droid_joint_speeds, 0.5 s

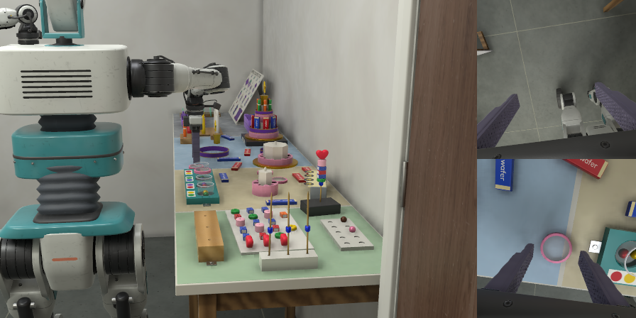R joints 83 39 -98 53 -87 77 -75, 590 -363 44, 0 0 -100, -100 0 0, 76. L joints 120 42 -95 106 -65 98 -115, 406 172 312, 0 0 -100, 0 -100 0, 128. Torso joints 377. Base. Camera -1486 -282 556, 96 -11 -24, -12 -99 0

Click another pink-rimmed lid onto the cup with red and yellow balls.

[-0.09, -0.05, 0.00, -0.09, -0.01, -0.08, -0.04, 0.41, 0.00, 0.00, 0.00, 0.00, 0.00, 0.00, 0.00, 0.00, 0.000, 0.000, 0.000, 0.000]
